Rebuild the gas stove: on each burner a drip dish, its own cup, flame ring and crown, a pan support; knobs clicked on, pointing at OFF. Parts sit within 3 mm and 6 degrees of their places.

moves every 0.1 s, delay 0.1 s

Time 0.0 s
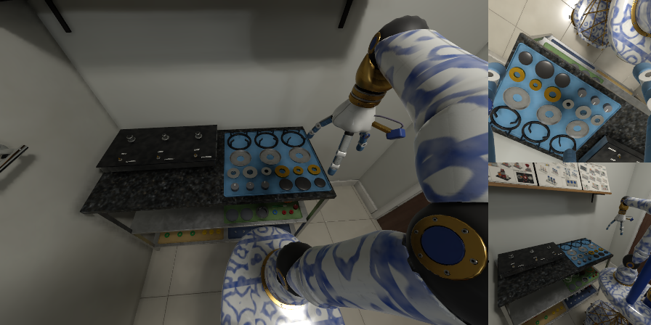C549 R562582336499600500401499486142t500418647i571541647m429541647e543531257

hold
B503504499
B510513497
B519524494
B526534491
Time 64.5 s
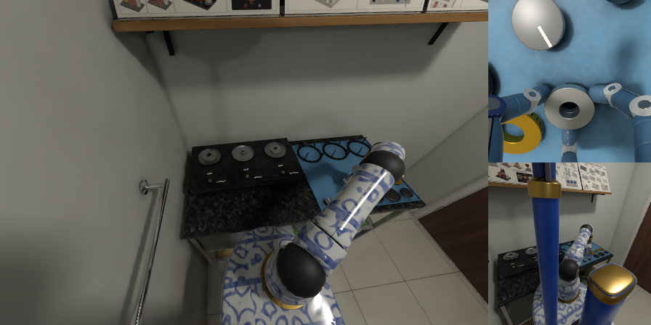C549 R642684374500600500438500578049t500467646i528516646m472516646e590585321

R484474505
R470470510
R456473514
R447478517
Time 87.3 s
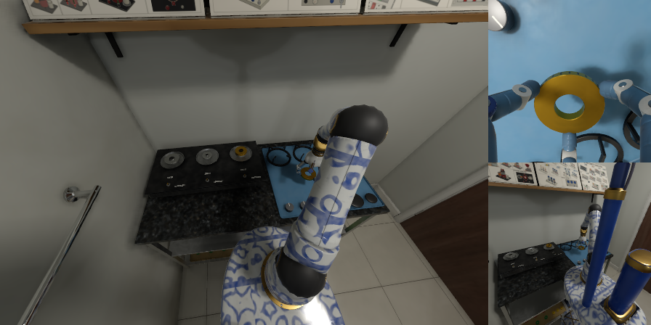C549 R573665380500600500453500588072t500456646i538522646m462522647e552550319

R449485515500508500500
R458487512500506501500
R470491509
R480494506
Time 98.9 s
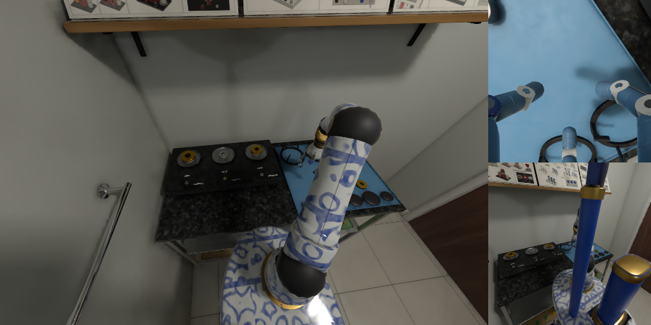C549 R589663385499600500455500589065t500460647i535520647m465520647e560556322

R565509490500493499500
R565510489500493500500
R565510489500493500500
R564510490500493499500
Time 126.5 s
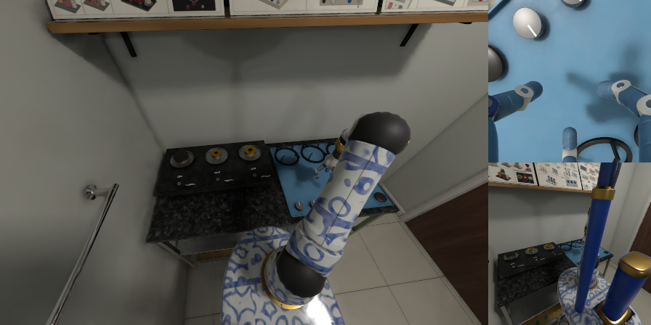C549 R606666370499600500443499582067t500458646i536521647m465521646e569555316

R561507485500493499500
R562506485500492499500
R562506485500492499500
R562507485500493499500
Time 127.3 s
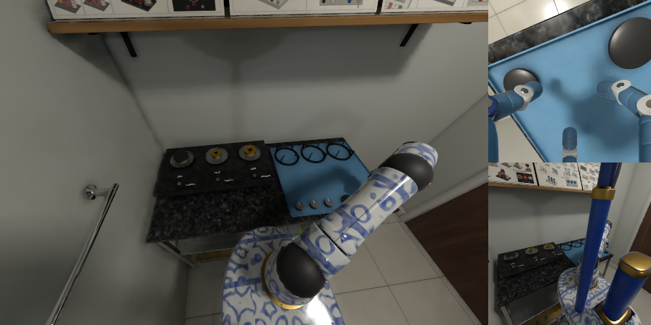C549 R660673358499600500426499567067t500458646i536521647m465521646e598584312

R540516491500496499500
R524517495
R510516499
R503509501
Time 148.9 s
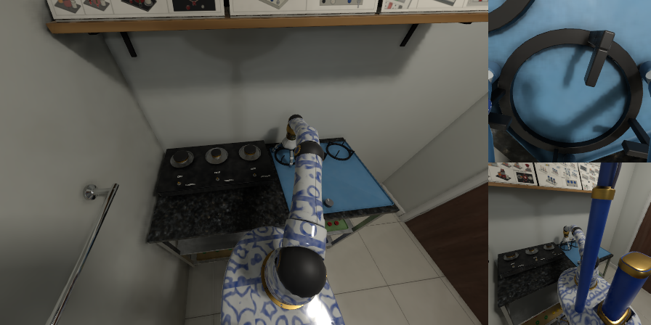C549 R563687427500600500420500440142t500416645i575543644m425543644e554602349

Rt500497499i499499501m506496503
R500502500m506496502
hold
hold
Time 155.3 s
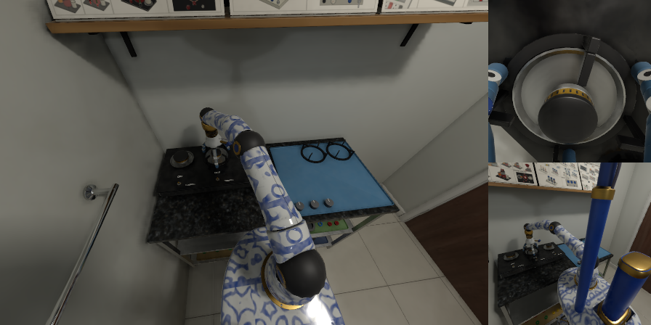C549 R458666408500600500421500439142t500422648i569538648m430539647e502585341

Rt500495498i504504498m499501500
R500504500t500495498i504504497m498502499
Rt500497499i503502498
R501499499t500494497i505503496m495503497
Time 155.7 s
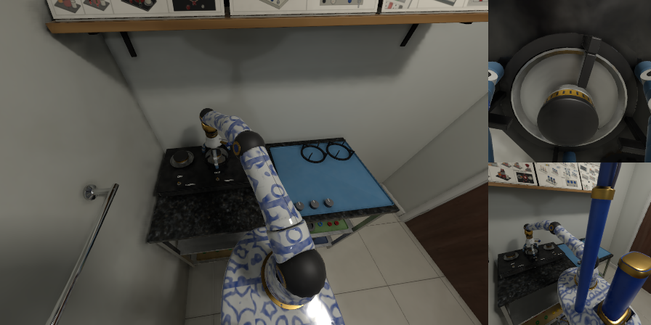C549 R458668407500600500421500439142t500415645i573542645m427541646e502585341

R500490500t500493496i506504496m493505495
R501478500m494504496
R503463500m497502498
R509454501t500503501i498499501m502499501
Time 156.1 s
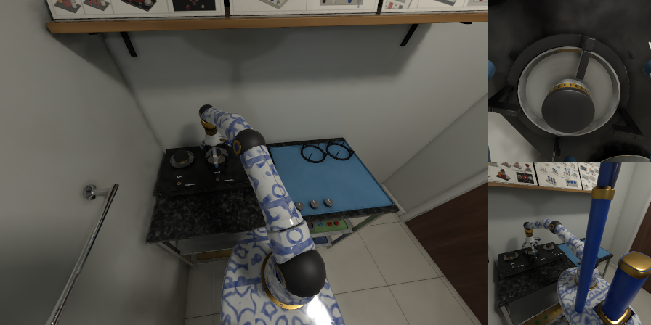C549 R459658408500600500421500438142t500409641i579545642m421545642e503582340

R530464505
R553482509
R564496510
R564504510
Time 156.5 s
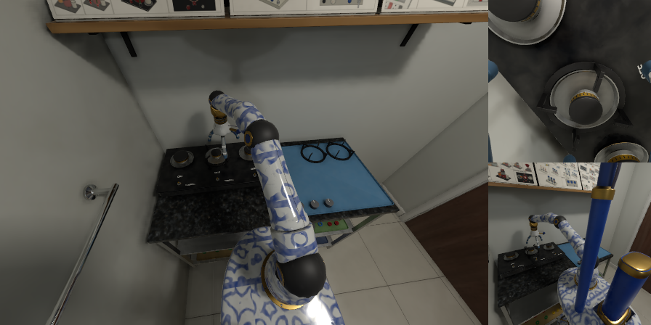C549 R478649411500600500421500438142t500412643i576544643m423544643e514572339

R556507509
R548507508
R535505506
R522503503
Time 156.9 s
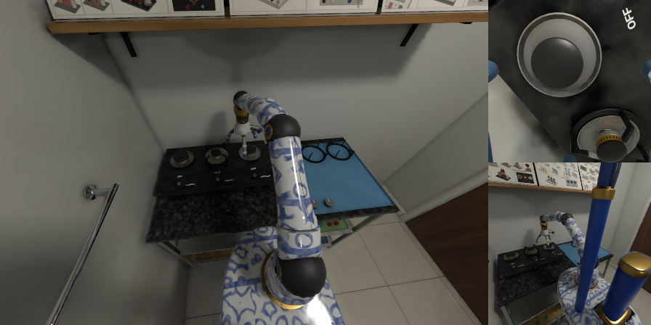C549 R499652415499600500421500438142t500412643i576544643m423544643e526570339

R510501502
R503500501
hold
hold
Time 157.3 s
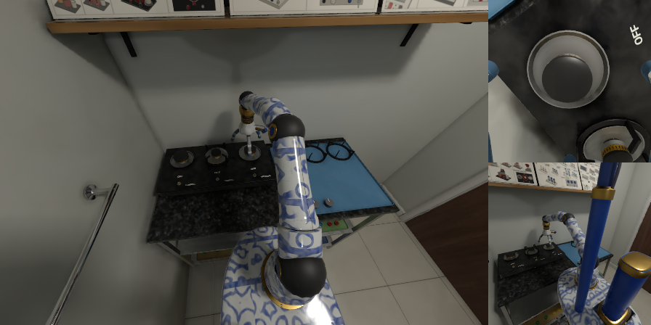C549 R501652415500600500421500439142t500412643i576544643m423544643e527570339

B500499500
B500495500
B500488500
B500479500
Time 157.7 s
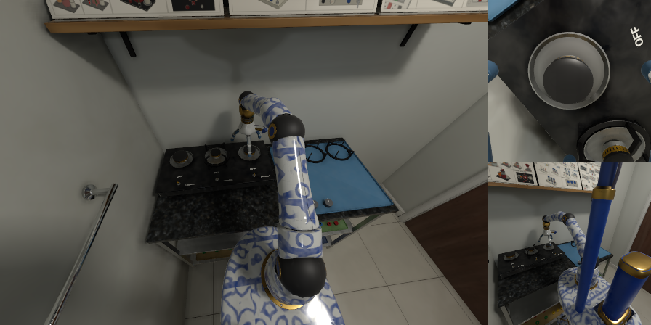C549 R502652415500600500421500439142t500412643i576544643m423544643e527570340

B500470500
B500463500
B500457500
B500451500
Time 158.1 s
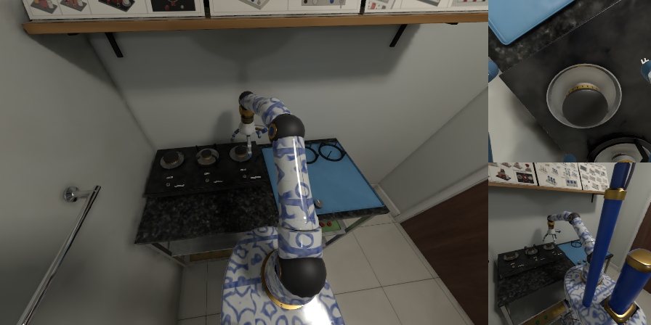C549 R501652415500600500421500439142t500412643i576544643m423544643e527570340

B500446500
B499443500
B499441500
B500440500
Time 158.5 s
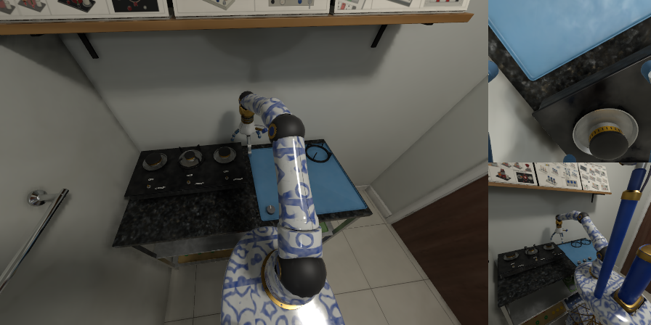C549 R501652415500600500421500439142t500412643i576544643m423544643e527570340

B500441500
R500500500 B500444500
B500448500
B500453500
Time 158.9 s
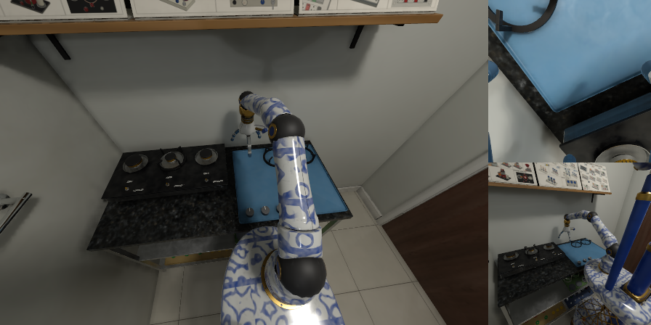C549 R501652415500600500421500439142t500412643i576544643m423544643e527570340

B500459500
B500466500
B499474499
B499482500
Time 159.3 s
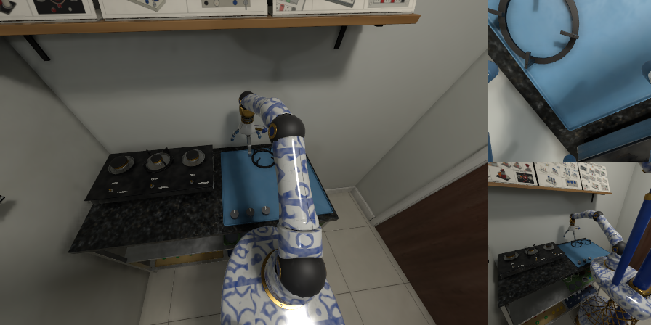C549 R501652415500600500421500439142t500412643i576544643m423544643e527570339

B500491500
hold
hold
hold
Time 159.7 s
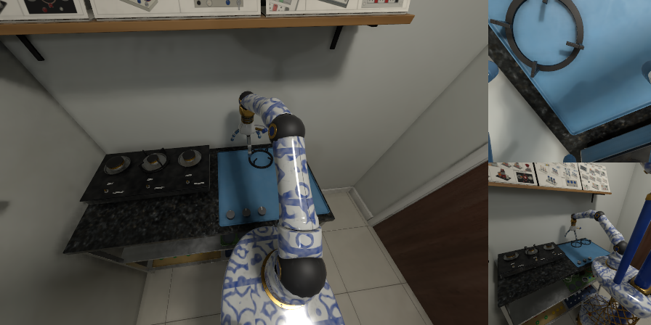C549 R501652415500600500421500439142t500412643i576544643m423544643e527570339

hold
hold
R508502501
R519504503
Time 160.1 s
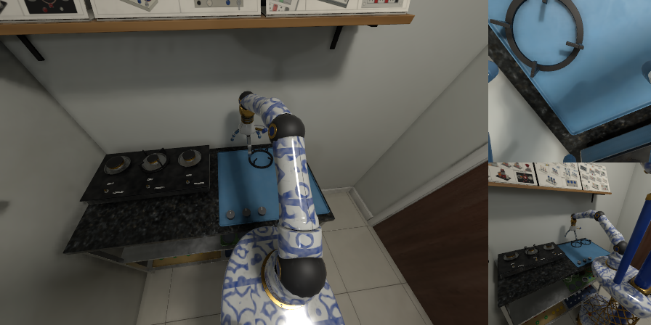C549 R503652415500600500421500439142t500412643i576544643m423544643e528570340

R534506506
R545509508
R555511509
R559512510
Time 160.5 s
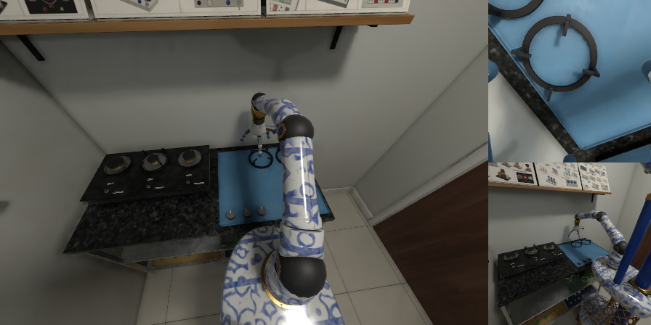C549 R521656419500600500421500439142t500412643i576544643m423544643e536572341

R561513510
R561514510
R560515510500500499500
R557517510
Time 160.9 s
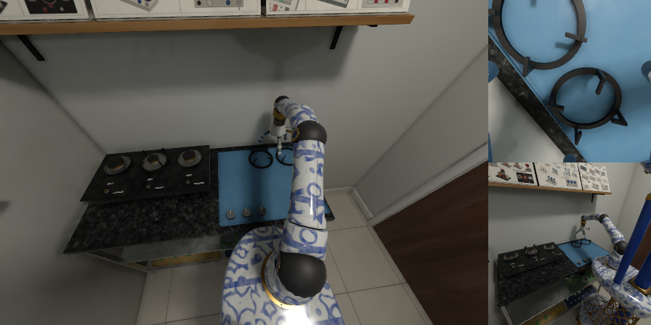C549 R547662423499600500421500438142t500412643i576544643m423544643e548581344

R548519509500501499500
R538519507
R522518504
R509515502
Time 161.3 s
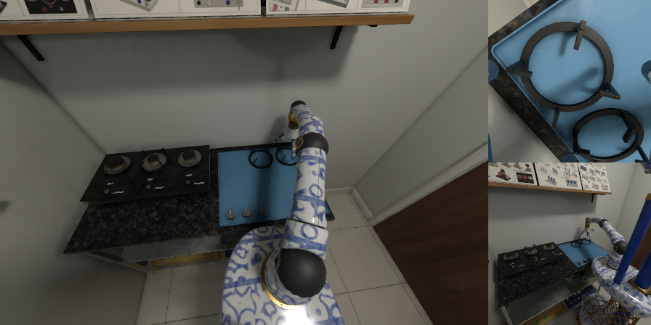C549 R564670426500600500421500439142t500412643i576544643m424544643e553593347

R502509501
hold
hold
hold
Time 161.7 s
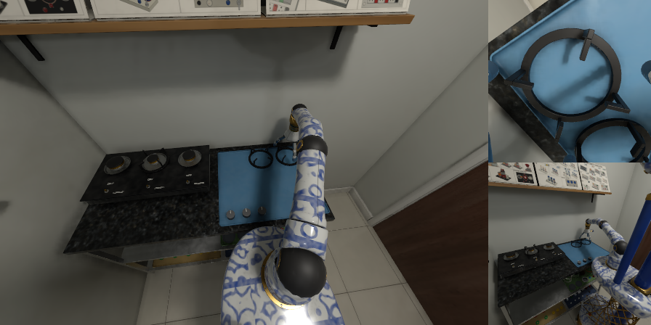C549 R564673427500600500421500439142t500412643i576544643m424544643e554595347

R501503498
R503508497
R502512498
R500515500
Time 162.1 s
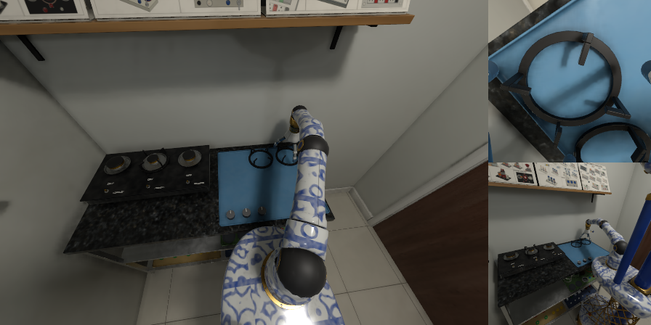C549 R565676426500600500421500439142t500412643i576544643m424544643e554595347

R500516501
R500515501
R500513500
R500512499
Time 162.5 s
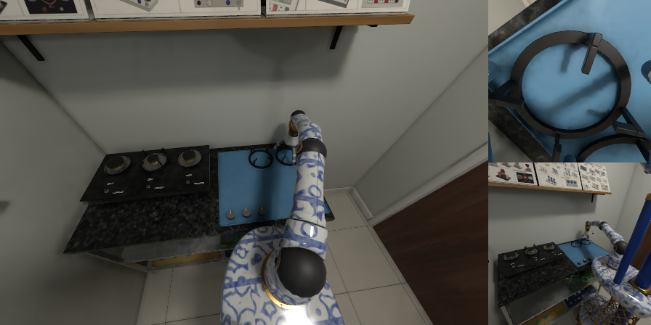C549 R565683426500600500421500439142t500412643i576544643m424544643e554599348

R500510500
R500508501
R500507500
R500506499t500501501i499499501m502499501
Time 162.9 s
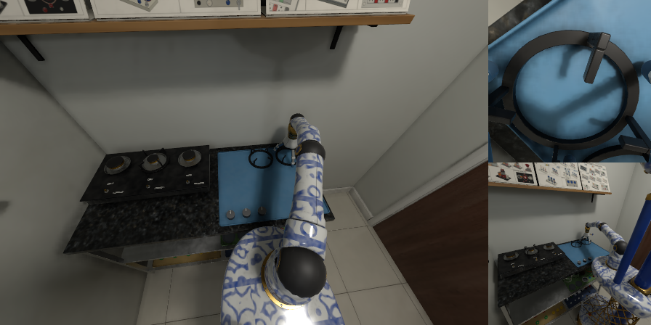C549 R565687426500600500421500439142t500412643i576544643m424544643e554601348

R500504500t500506504i494497504m506496504
R500502500t500505502i499500500m501500500
Rt500503501i494497503m506496503
Rt500507502i487493505m513492505
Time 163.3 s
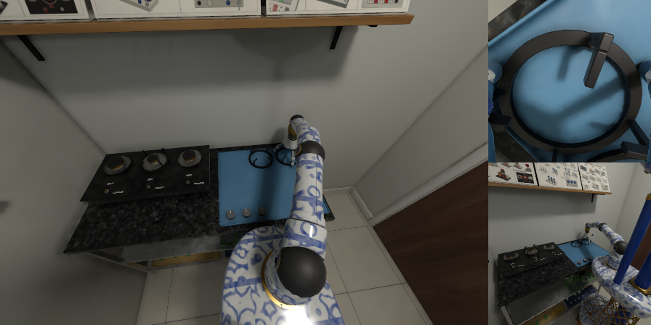C549 R565687426500600500421500439142t500416645i575543644m424544643e555602348

Rt500510503i483490506m518490507
Ri484491506
Rt500513505i483489507m517490507
hold
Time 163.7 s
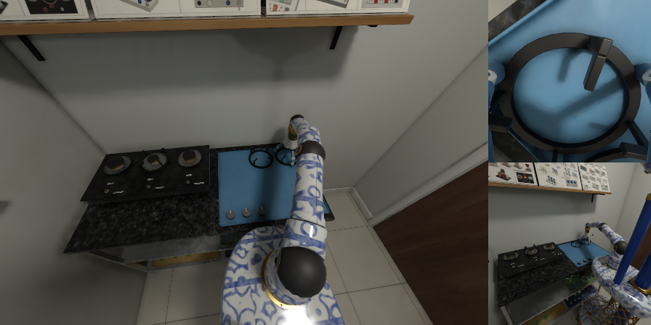C549 R565687426499600500421500439142t500419646i571542646m429541646e555601348

R500502500i483488506m516491506
R500502500
hold
hold
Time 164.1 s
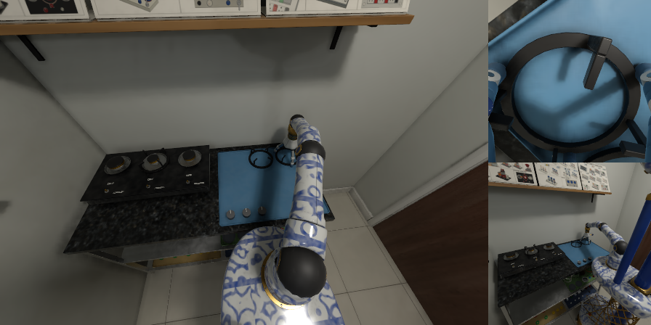C549 R565687426500600501421500439142t500419647i571542646m429541647e555601348

R500501500
Ri484487506m515491505
R500500500
R500498500
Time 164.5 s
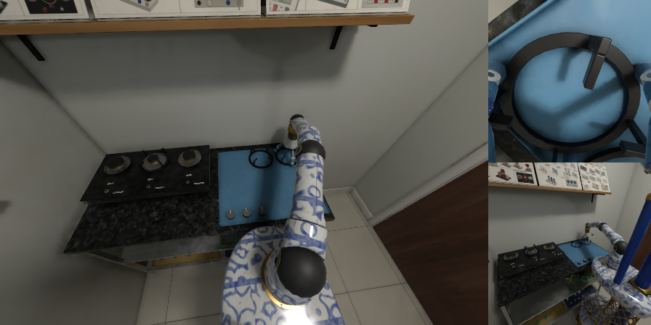C549 R565687426500600501421500439142t500419647i571542646m429541647e555601348

R500491500
R499480499
R491467497t500513504m513492505
R481459496
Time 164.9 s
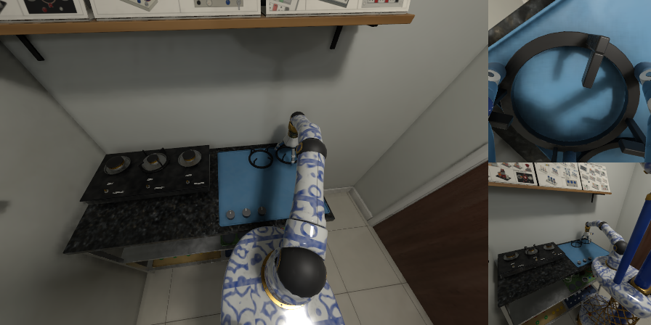C549 R563679426500600500421500439142t500418647i572541646m430540647e554595347

R467465494500499500500
R456476492
R450487491t500514504i484487506m512493504
R449495491
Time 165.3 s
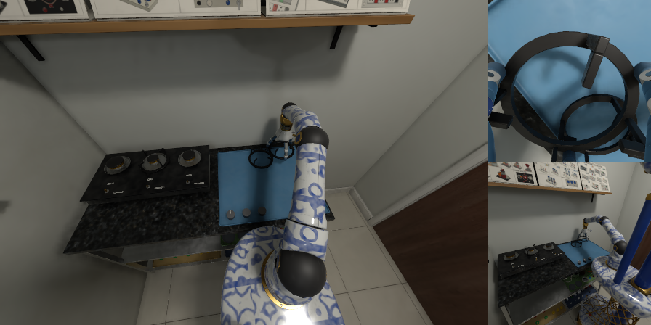C549 R546668423501600500421501439142t500418647i571541647m430540647e547581344

R452498492
R457499492
R468499494
R480499496
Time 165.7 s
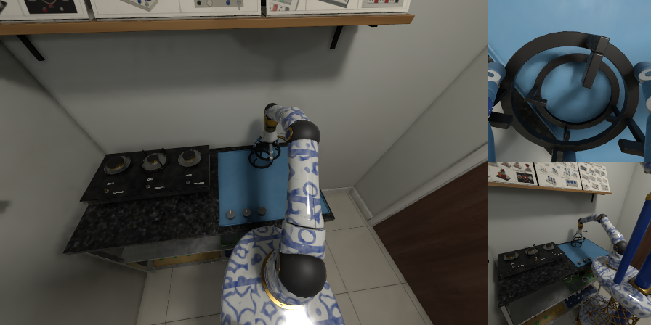C549 R528668419501600500421501439142t500418647i572540647m430540647e539577343

R491498498
R497498499
Rt501514504i484486505m511493503
hold
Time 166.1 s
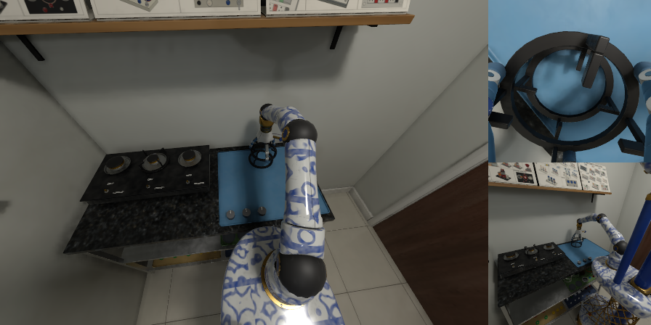C549 R525668419500600500421500439142t500418647i572540647m430540647e538577343

hold
B500506500
B500516500
B500527500
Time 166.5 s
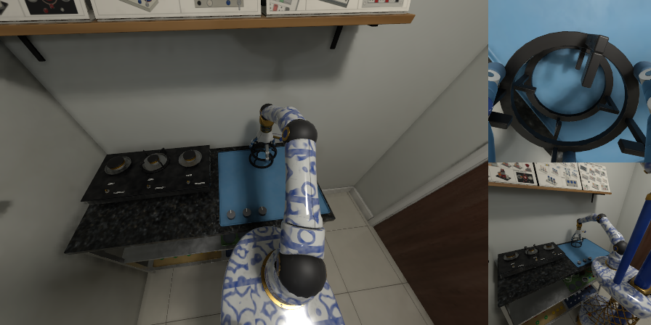C549 R525668419500600500421500439142t500418647i572540647m430540647e538577343

B500536500
Rt501515504m510493504 B500543499
B500548500
B501550500
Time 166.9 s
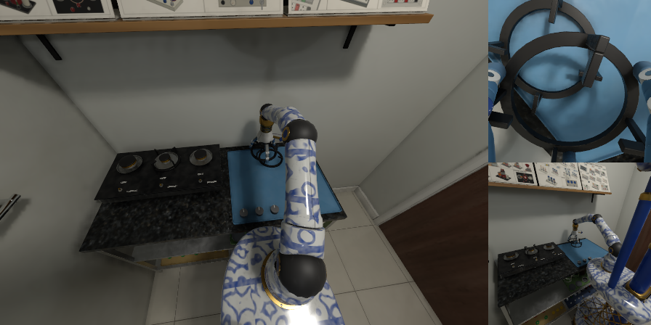C549 R525668419500600500421500439129t500427649i562531650m434537649e538577343

Rt500506501i489498502m514493503 B501548500
R501502501t500503500i493501500m511495501 B500543500
R500501500i494501500m509496501 B500535500
R501499499t500502499i497500499m505498500 B500490500
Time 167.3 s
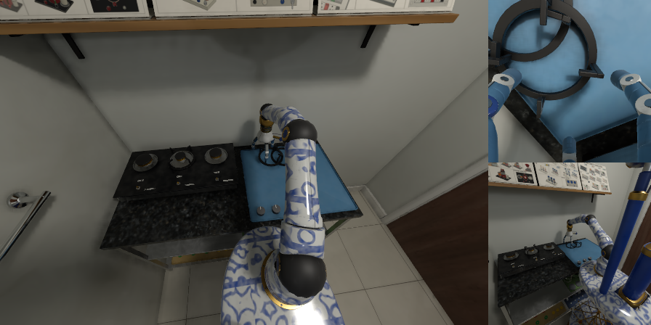C549 R526668419501600500421500439108t500434650i551529652m448530651e538577343

Rt500502499
hold
hold
hold
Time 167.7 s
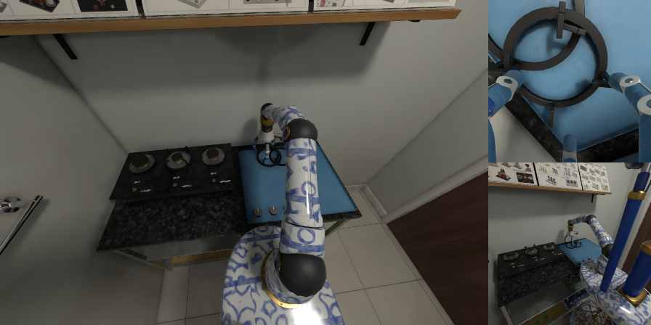C549 R526667419500600500421500439104t500436650i550528651m450529651e538577344

R500502503
hold
hold
hold
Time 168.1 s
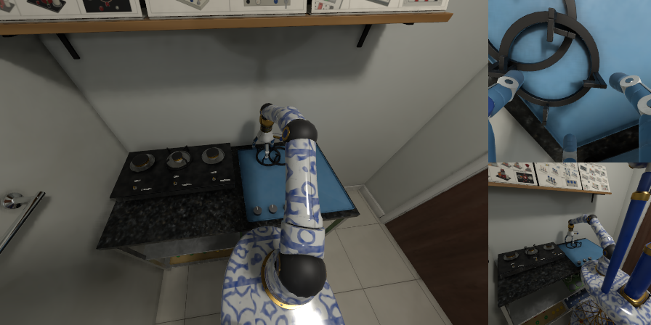C549 R526668419500600500421500438104t500436650i550529651m450529651e538577343

hold
B500500500
hold
hold
